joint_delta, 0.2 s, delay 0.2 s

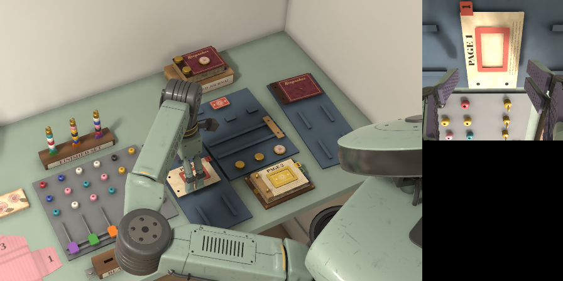R joints -44 99 85 108 80 92 47, 688 -93 47, -1 0 -100, -93 37 1, 91. Torso joints 618. Base. Camera -27 692 1328, 42 -52 -74, -76 -64 2

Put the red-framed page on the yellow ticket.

R500498505504506496495500 B500500500
